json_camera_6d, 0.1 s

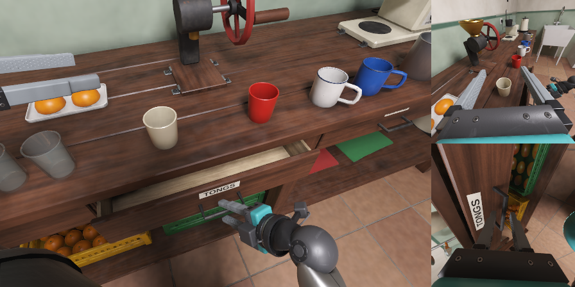R 24 160 539, -54 0 84, 24 96 15, 31. L -197 -103 325, 71 -33 62, 69 51 -51, 80. Camera 544, 0 -66 -75
{"right": {"position": [0.024, 0.160, 0.539], "rotation": [0.811, -0.280, 0.514, 0.237, 0.960, 0.151], "gripper": 0.031}, "left": {"position": [-0.197, -0.103, 0.325], "rotation": [0.149, -0.793, -0.591, 0.691, 0.511, -0.511], "gripper": 0.080}}

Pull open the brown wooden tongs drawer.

{"right": {"position": [0.024, 0.160, 0.539], "rotation": [0.811, -0.280, 0.513, 0.236, 0.960, 0.150], "gripper": 0.000}, "left": {"position": [-0.197, -0.104, 0.325], "rotation": [0.149, -0.793, -0.591, 0.691, 0.511, -0.511], "gripper": 0.080}}
